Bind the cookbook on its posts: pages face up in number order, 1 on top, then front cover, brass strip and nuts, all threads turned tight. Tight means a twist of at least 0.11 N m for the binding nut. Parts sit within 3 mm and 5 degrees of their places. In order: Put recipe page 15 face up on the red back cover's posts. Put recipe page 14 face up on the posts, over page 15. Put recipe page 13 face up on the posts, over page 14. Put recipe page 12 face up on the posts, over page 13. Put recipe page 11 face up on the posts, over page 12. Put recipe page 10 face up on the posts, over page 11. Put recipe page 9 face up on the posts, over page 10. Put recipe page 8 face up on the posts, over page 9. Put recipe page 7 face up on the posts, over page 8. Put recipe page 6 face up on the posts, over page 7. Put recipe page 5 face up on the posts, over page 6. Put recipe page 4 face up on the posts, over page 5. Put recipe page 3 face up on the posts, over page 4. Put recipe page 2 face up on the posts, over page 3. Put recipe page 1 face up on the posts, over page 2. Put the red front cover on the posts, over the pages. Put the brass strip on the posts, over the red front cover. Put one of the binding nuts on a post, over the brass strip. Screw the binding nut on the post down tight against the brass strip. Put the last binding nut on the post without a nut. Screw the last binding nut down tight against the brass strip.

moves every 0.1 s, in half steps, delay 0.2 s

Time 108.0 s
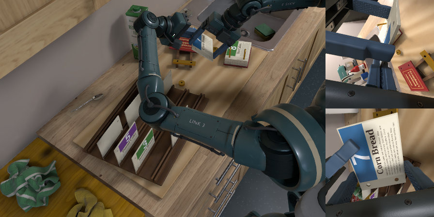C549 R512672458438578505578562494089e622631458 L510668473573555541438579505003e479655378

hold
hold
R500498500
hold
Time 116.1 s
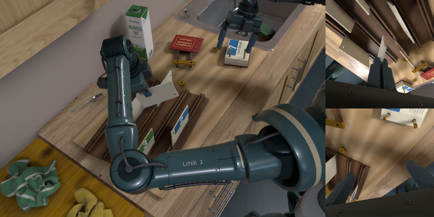C549 R541682466470592476594533510101e630636461 L471671411524595520485483597002e466644329

R474472437495482520500 L576494544520534499500
R477474440496482521500 L572494540520532499500
R477476443496482521500 L565492536520532499500
R480476448496484521500 L559494534521532501500
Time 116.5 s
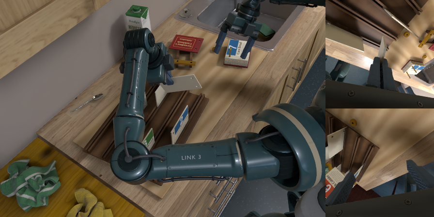C549 R535676452460586467585548521101e631638461 L488670421531591526510469595002e466645336

R480478451495484523500 L553496531520532502500
R480482457496484524500 L546494527520532502500
R478490460499484524500 L539494523523530502500
R475498460499484524500 L536496520524530504500e500504503
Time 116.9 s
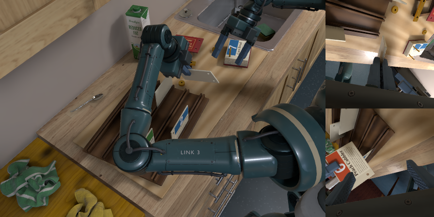C549 R530670439450576458571564531101e631642462 L502668429538587532535455582002e466648344

R479498467498486523500 L527496515524530504500
R487496476499488521500 L522496512523528502500
R492494485499490518500 L516498509520524502500
R495496490499494513500 L509498505514516502500
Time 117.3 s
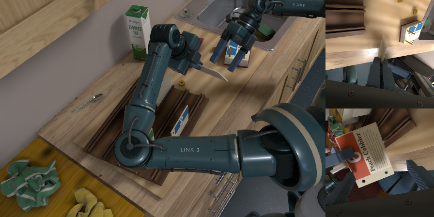C549 R525669431443566452554575538101e630648461 L510667433544581538553442562002e466649345

L504498501507508501500
hold
hold
hold
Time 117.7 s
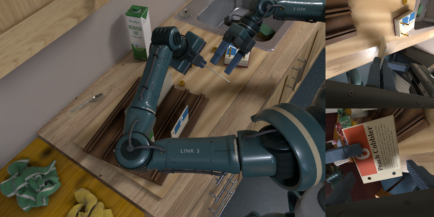C549 R524668429440561449547579540101e631650461 L511667434547579540560438551002e466650345

R494506495
R487512488501500501500
R483514486
R485514486501500501483
R491510492
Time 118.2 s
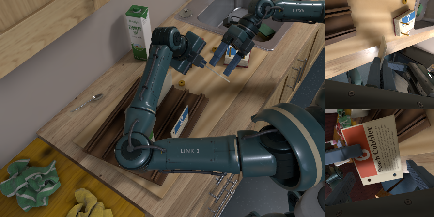C549 R522670428439561449546579540101e629651461 L511667434547579540560438551002e466650345

hold
hold
hold
hold
